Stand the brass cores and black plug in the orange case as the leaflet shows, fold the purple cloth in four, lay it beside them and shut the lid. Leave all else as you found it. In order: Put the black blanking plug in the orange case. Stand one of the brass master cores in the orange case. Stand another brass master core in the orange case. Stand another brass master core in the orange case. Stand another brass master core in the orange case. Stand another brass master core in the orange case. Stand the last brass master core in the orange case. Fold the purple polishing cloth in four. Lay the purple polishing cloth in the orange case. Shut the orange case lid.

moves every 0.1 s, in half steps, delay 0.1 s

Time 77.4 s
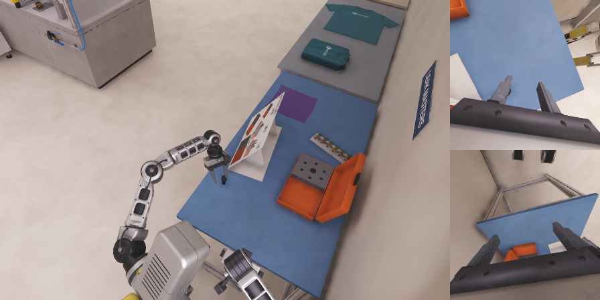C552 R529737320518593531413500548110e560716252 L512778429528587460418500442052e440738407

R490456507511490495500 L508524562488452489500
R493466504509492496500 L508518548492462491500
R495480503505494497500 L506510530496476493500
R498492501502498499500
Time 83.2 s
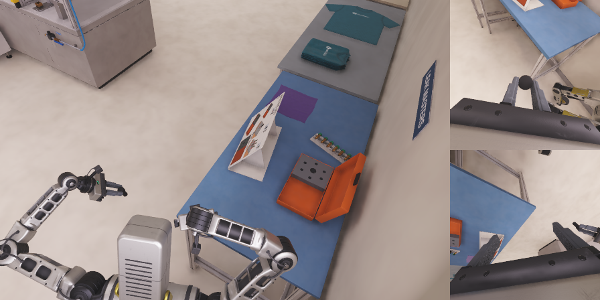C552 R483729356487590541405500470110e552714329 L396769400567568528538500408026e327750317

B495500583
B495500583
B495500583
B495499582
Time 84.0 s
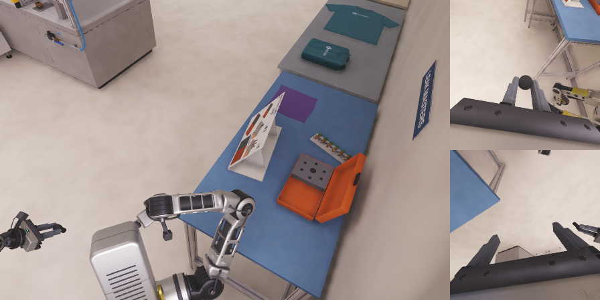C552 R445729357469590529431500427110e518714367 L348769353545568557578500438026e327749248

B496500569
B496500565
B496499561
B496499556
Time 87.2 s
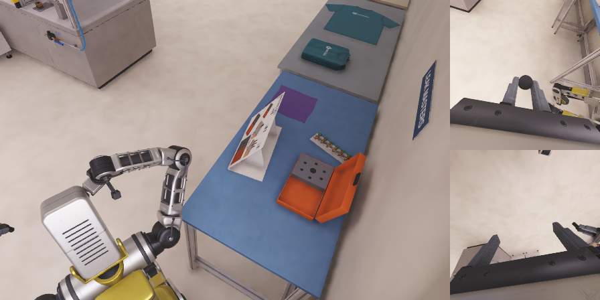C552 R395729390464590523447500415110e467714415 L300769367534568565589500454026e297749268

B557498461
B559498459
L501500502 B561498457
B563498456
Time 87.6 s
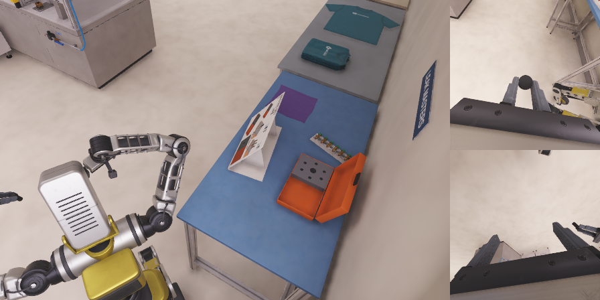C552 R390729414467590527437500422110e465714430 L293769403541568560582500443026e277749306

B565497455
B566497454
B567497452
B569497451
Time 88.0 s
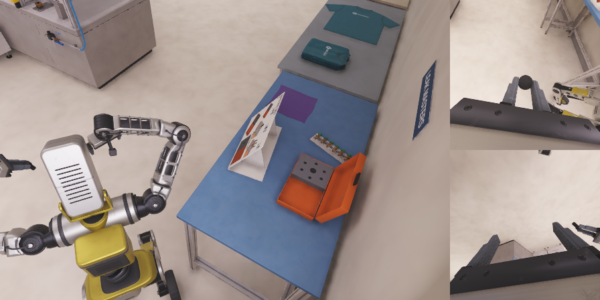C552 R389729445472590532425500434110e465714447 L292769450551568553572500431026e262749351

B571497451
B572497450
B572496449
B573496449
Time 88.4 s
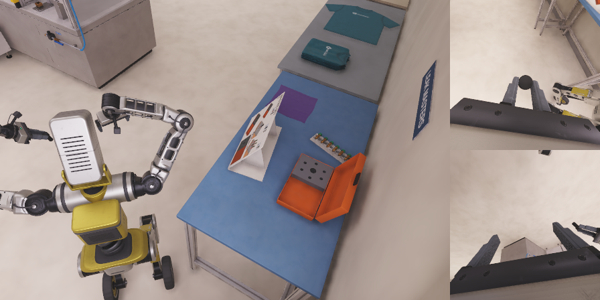C552 R392729471476590536417500444110e469714465 L297769490557568545562500422026e253749402

B574497449
B574497448
B574496448
B575496448
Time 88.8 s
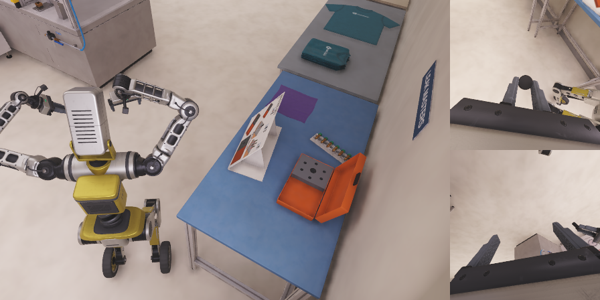C552 R400729501482590539409500458110e475714483 L309769535564568535549500413026e252749456

B575496448
B575497447
B574497447
B574496448
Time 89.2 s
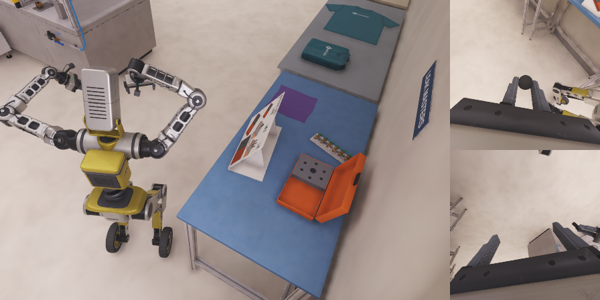C552 R414729530489590541404500474110e484714501 L329769578569568525534500406026e259749510

B573496449
B573497449
B572497450
B571497451
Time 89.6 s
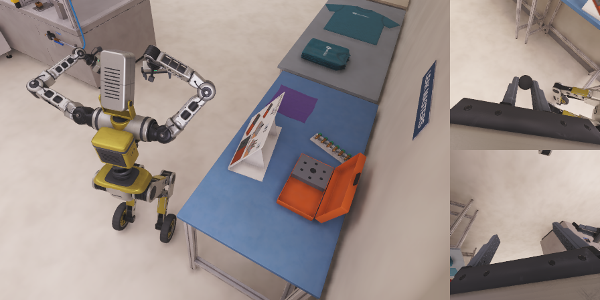C552 R433729559496590543400500491110e495714516 L358769622572568512516500401026e275749560

B570497451
B568497452
B567497453
B566497454
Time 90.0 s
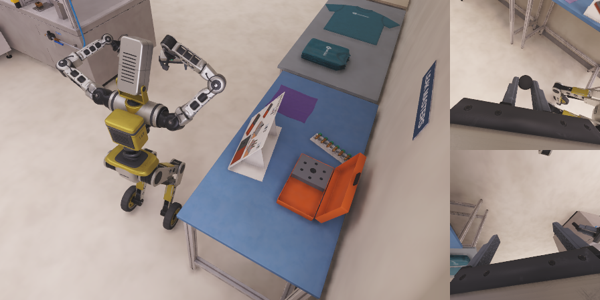C552 R453729581503590543400500506110e508714528 L388769653573568501502500400026e297749605

B564497455
B562498457
B560498458
B558498459
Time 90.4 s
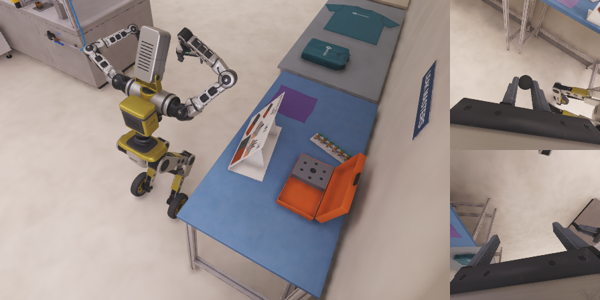C552 R471729595508590542402500518110e521714538 L416769675573568492490500401026e323749642

B556498461
B553498463
B551498464
B548498466
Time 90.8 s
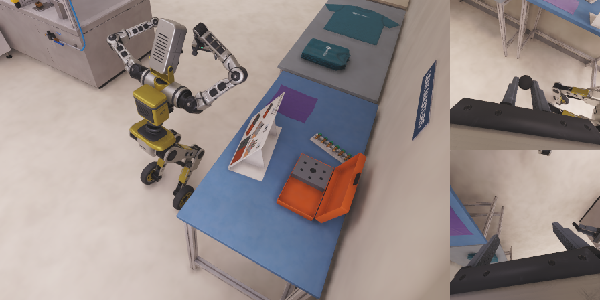C552 R491729608513590541405500530110e534714544 L446769694571568484478500402026e349749672

B546499468
B543499470
B541499472
B538499474
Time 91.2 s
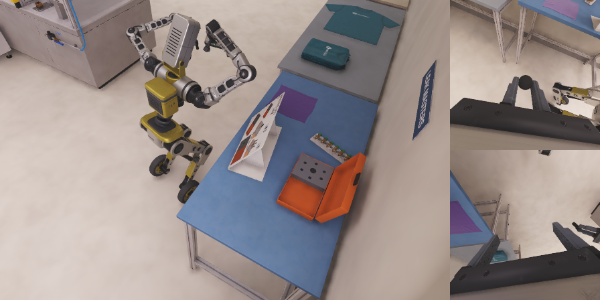C552 R509729616517590539408500539110e544714549 L471769706569568477468500405026e372749693

B535499475
B531499477
B528500480
B525500483
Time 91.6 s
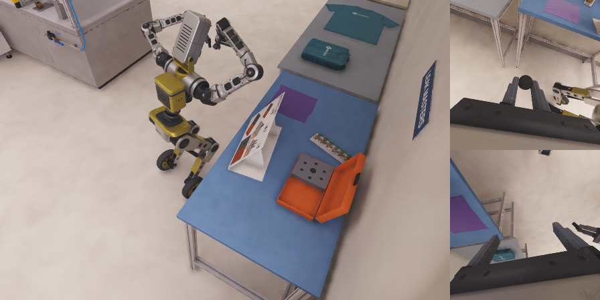C552 R523729621520590538411500546110e552714551 L494769714567568471461500408026e391749707

R498500501 L497500502 B522500485
B519500487
B516500489
L499500498 B513500491
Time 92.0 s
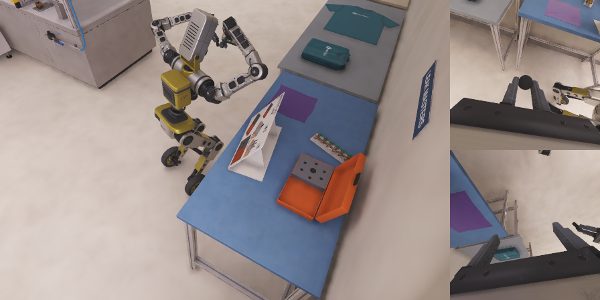C552 R530729624521590537413500550110e557714552 L504769718566568469457500410026e402749715

B509500493
B505500496
hold
hold
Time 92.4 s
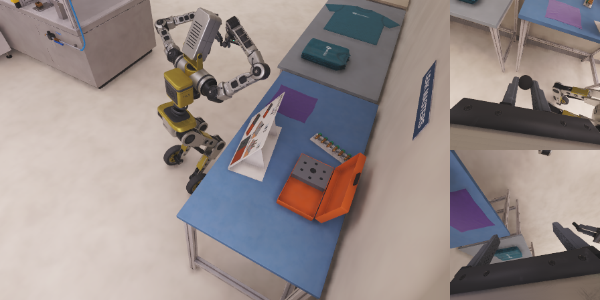C552 R534729624522590537414500551110e559714553 L509769719565568468456500410026e405749717

hold
R500510500e500510500 L500510500e500510500
R500526500e500526500 L500526500e500524500
R500536500e500538500 L500538500e500538500
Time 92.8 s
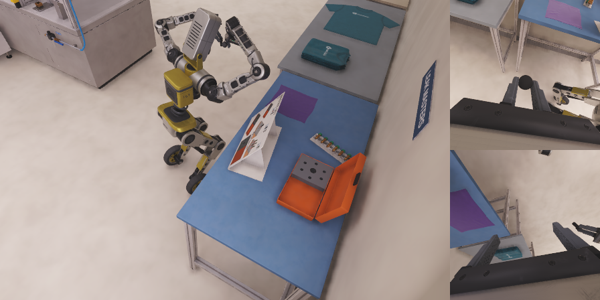C552 R533732624522590537414500551110e559716553 L509772719565568468456500410026e405752717

R500538500e500540500 L500536500e500540500
R500530500e500530500 L500528500e500532500
R500514500e500514500 L500514500
hold
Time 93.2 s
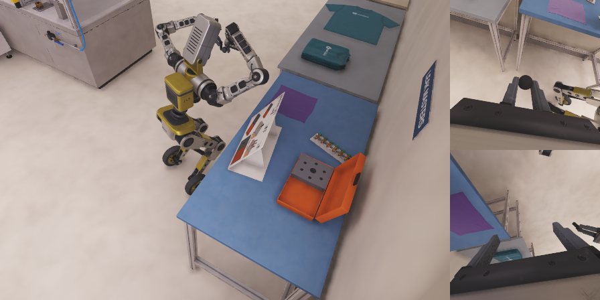C552 R533738624522590537414500551110e559723553 L509778719566568468456500410026e405758717

hold
B501500499
B502500495
B504500489
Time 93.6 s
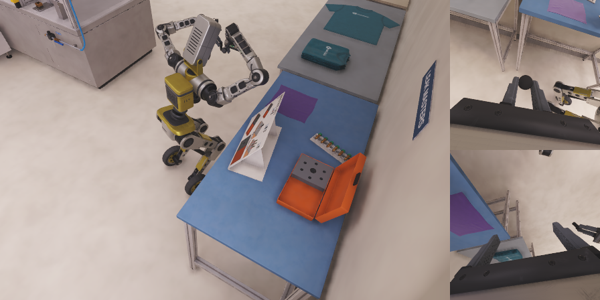C552 R534738624522590537415500552110e559723552 L510778719565568467455500411026e406758718

B506500483
B509500477
L502500499 B511500471
B513499465
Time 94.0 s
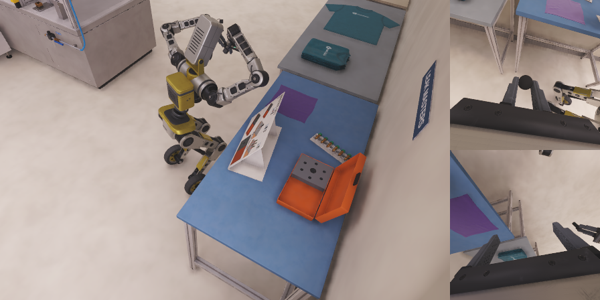C552 R538738621525590535418500557110e558723548 L521778717563568463449500414026e418758724

B515499460
R502500499 B517499455
L501500502 B519499450
B521499445
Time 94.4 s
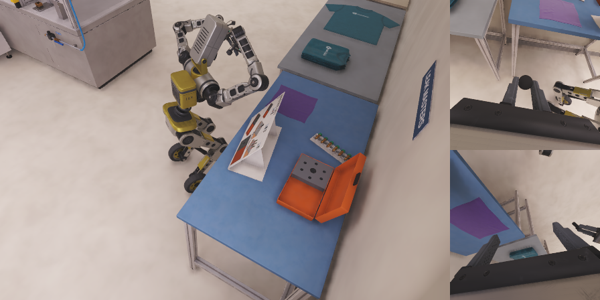C552 R548738613530590531428500570110e556723539 L546778710556568453436500423026e442758732

L502500499 B522499440
B523499436
R499500498 B525499433
B527498430
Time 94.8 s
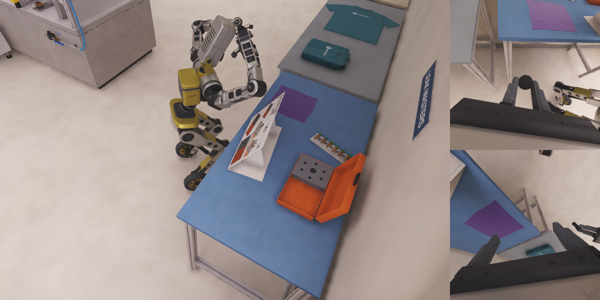C552 R558738601535590524444500583110e552723526 L576778696546568443422500437026e477758739

B528498426
B528498423
B529498421
B530498420
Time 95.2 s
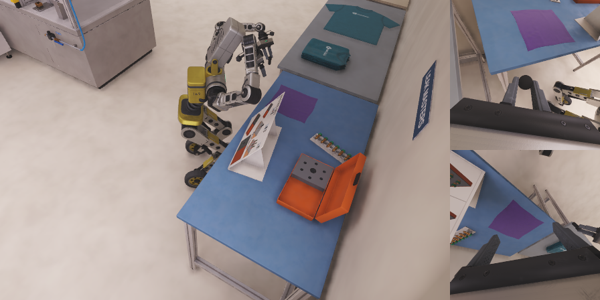C552 R567738583540590515465500594110e543723513 L607778672531568434409500458026e520758737

L502500499 B531498418
B531497417
B531497417
B531497417
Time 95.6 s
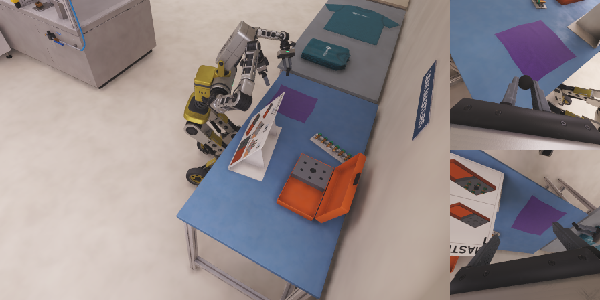C552 R571738563543590504490500600110e530723502 L633778639513568428402500482026e565758724

B531498417
B530498417
B530498418
B530498420
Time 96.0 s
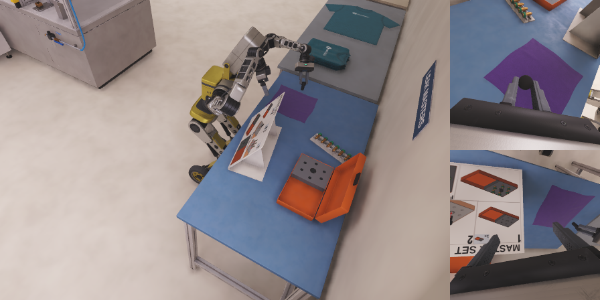C552 R571738546543590495513500599110e515723494 L648778605496568427400500505026e606758700

B529498423
B528498426
B527498428
B525498431
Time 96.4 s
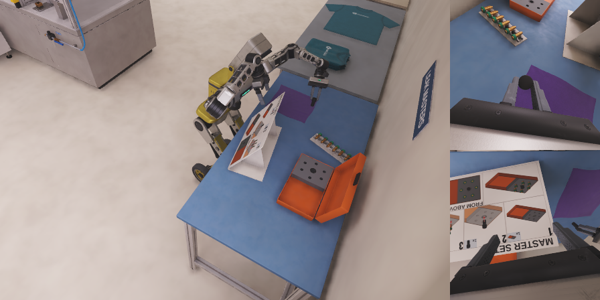C552 R566738527540590485535500594110e500723490 L655778568480568430404500528026e636758670

B524499435
B523499440
B521499444
B519499448
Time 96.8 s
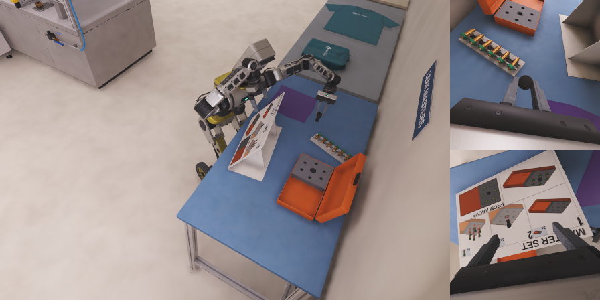C552 R560738514537590478552500585110e487723490 L654778537467568435411500546026e655758640

L499498503 B517499453
B516499458
B514500463
B512500469
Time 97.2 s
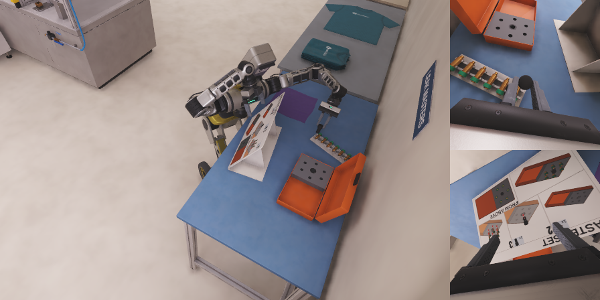C552 R552738505533590473564500577110e478723491 L650778514458568441419500558026e664758618

R501500502 B509500475
B507500481
L501500502 B505500487
B503500493
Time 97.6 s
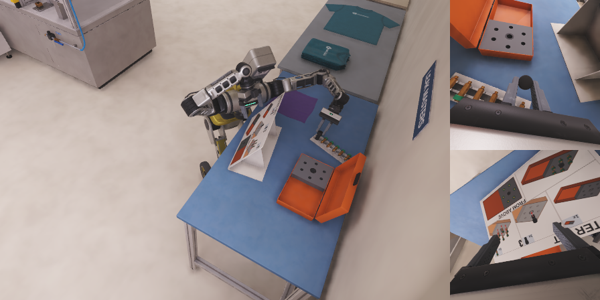C552 R550738502531590471568500573110e475723492 L647778506455568443422500562026e668758607

L501500502
hold
hold
R502500499
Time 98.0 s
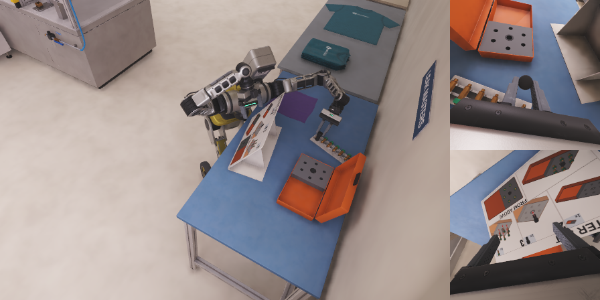C552 R550738502531590471568500573110e474723492 L647778506455568443422500562026e668758607

hold
hold
hold
L501500497497486499500
L503500493497470499500
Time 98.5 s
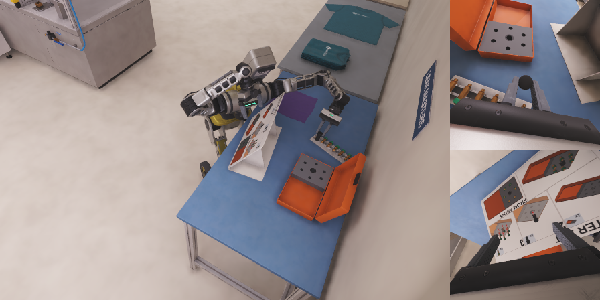C552 R550738501531590471568500573110e475723492 L647778505455568442421500561026e668759608

L502498489497456499500
L502498482496446498500
L497500466498442497500
L489500447501440497500
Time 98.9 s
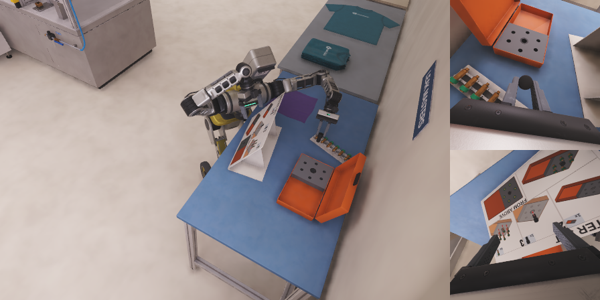C552 R550738502531590471568500573110e475723492 L648778501484567428403503524026e668759609

L476502422503440498500e492410416
L469502403504440499500e475386377
L466500395507440503500e452390354
L467502397509440503500e431410344
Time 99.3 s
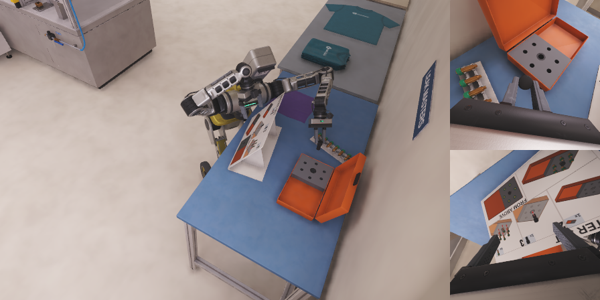C552 R550738501531590471568500573110e475723492 L641778481517570431402503480026e662737584

L470500405512442507500e419436350
L474496414513442508500
L478496424513444513500
L480502434511450517500
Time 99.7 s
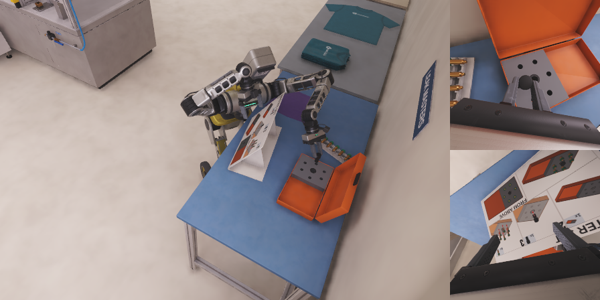C552 R550738501531590471568500573110e475723492 L636778463537577448417502445026e644728554

L486516461508468512500
L493526486502488503500
L501520497
hold
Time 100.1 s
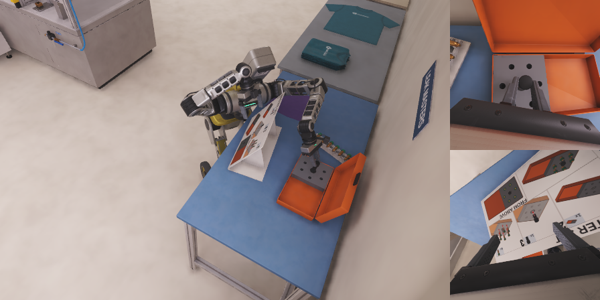C552 R550738501531590471568500573110e475723492 L634782456541582459430500429026e638730545

hold
hold
L499506503
L501516504501500502500
L501524502
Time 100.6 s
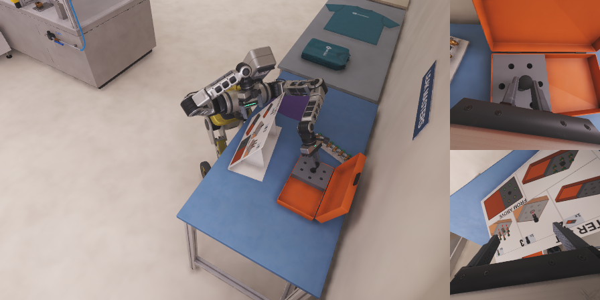C552 R550738501531590471568500573110e475723492 L634783456541582459429500429026e638731545

L500528500
L498530501
L500528500
L500520500
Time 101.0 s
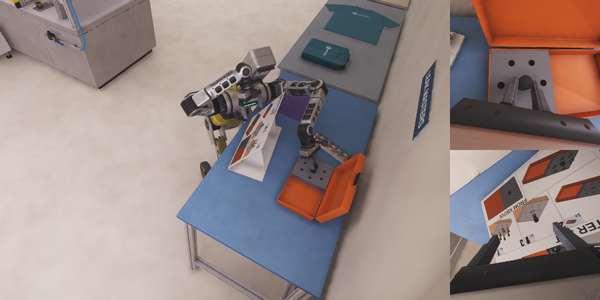C552 R550738501531590471568500573110e475723492 L634789457540582460429500429026e639733544

L500514500500500500518
L500508500
hold
hold
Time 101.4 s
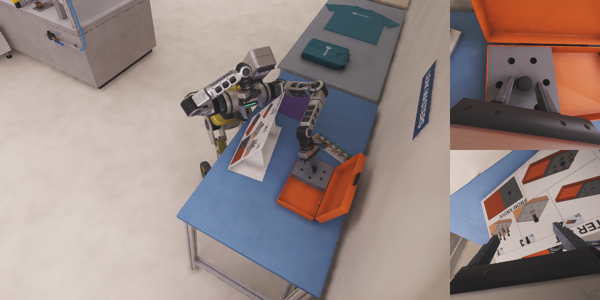C552 R550738501531590471568500573110e475723492 L634792457541582460429500429044e639734544

L500496500
L500472500
L501448504501496502485
L511446527508486512500
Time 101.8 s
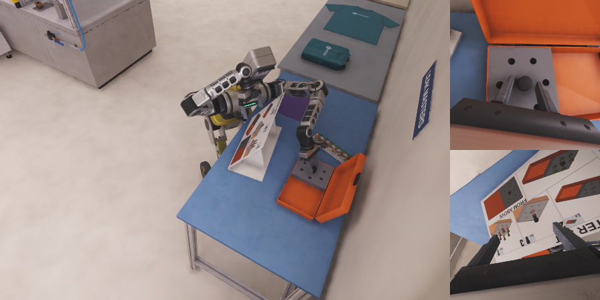C552 R550738501531590471568500573110e475723492 L634786457541582460430500428031e639732545

L521458549516474523500
L525476563520466533500e517492525
L527492569519464535500
L528498568517464537500
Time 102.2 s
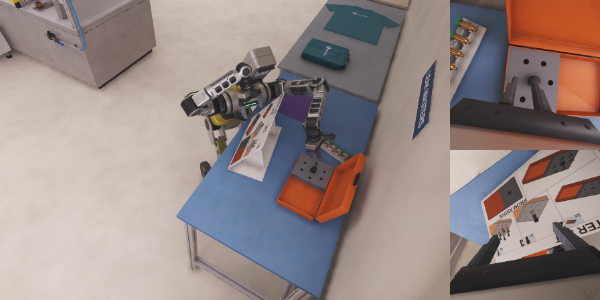C552 R550738501531590471568500573110e475723492 L638780468530593477446497416029e643730551

L528500568514462539500
L527500569510462539500
L527500569507462539500
L526500567504462538500
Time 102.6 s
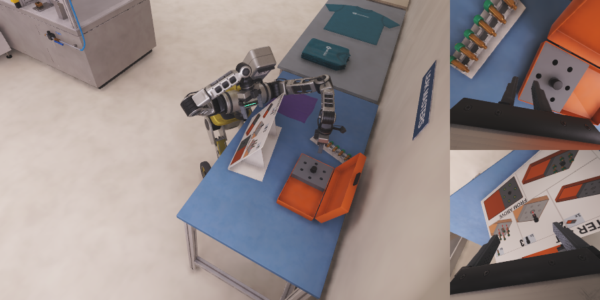C552 R550738501531590471568500573110e475723492 L644780483506599491474493404029e653734561

L527500566502462539500
L527500566500462539500
L527502566497462538500
L525506565491462537500
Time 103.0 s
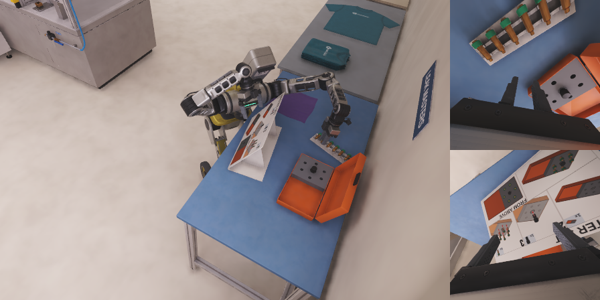C552 R550738501531590471568500573110e475723492 L650780498479597489506490401029e663741578

L525512565490462536500
L527520566488462537500
L526528564486460536500
L526534564483460533500
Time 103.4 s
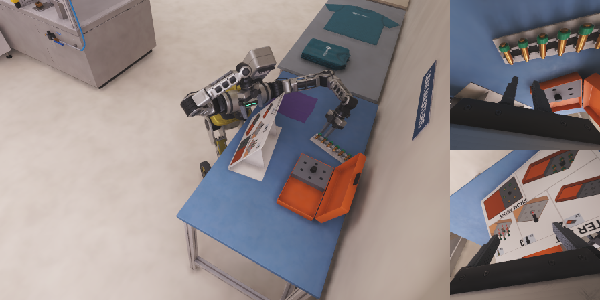C552 R550738501531590471568500573110e475723492 L657784514457584468542487410029e668755601

L525534563482462531500
L520528552483470526500
L516522538488478518500
L509512520494488509500
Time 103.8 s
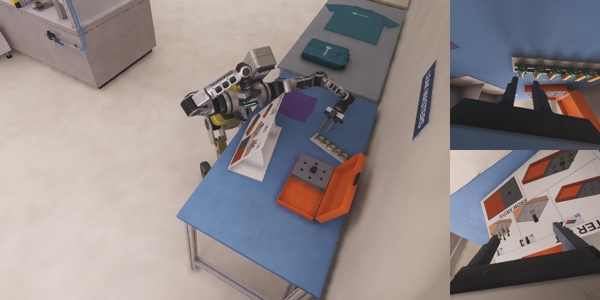C552 R550738502531590471568500573110e475723492 L661790525452571449563487424029e665772620

hold
L500500500500500500500
hold
L499504498
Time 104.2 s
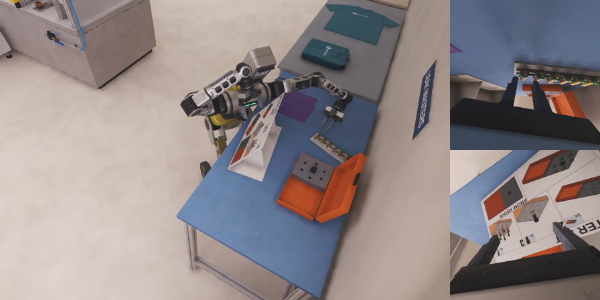C552 R550738501531590471568500573110e475723492 L662791526452569446566488426029e664773622

L493522493
L486540486
L488538486
L493526490
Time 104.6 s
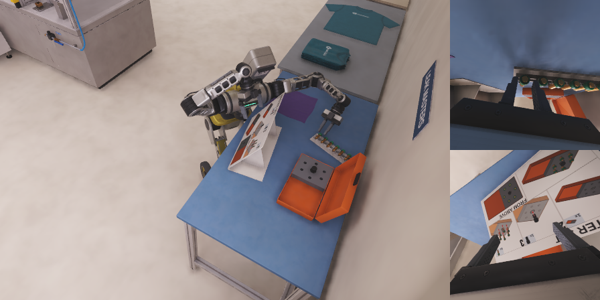C552 R550738501531590471568500573110e475723492 L659798524452569446566488426029e665773622

L496516493
L498510497
L499504498
hold
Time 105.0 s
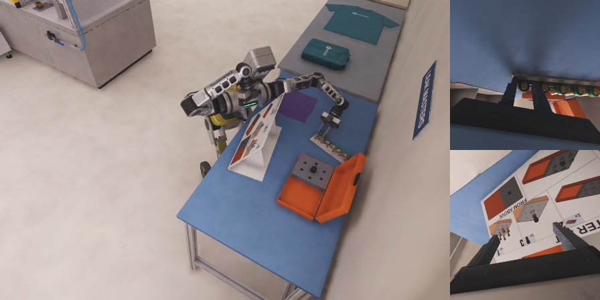C552 R550738501531590471568500573110e475723492 L659800523452569446566488426029e665773621

L500502500500498500471
hold
L499502498500500500500
hold
L499496498
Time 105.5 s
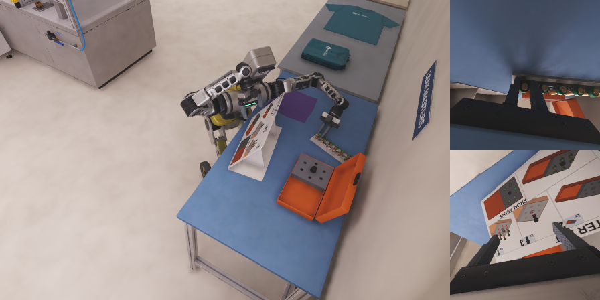C552 R550738502531590471568500573110e475723492 L659800523452569446566488426021e665773621

L500472500
L500448500
L500460500
hold
